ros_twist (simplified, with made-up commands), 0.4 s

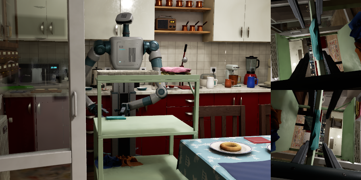R 408 -218 806, 93 36 -7, 7 0 100, 48. L 410 -96 806, 95 -31 -7, -7 1 -100, 48. Base. Camera 2793 -467 1301, -97 20 -12, 20 98 1

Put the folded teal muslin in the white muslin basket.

right_twist: {linear: {x: 0.006, y: 0.000, z: 0.012}, angular: {x: 0.00, y: 0.01, z: 0.00}}
right_gripper: {position: 0.034}
left_twist: {linear: {x: 0.004, y: 0.001, z: 0.012}, angular: {x: 0.00, y: 0.00, z: 0.00}}
left_gripper: {position: 0.036}
cmd_vel: {linear: {x: 0.000, y: 0.000}, angular: {z: 0.000}}
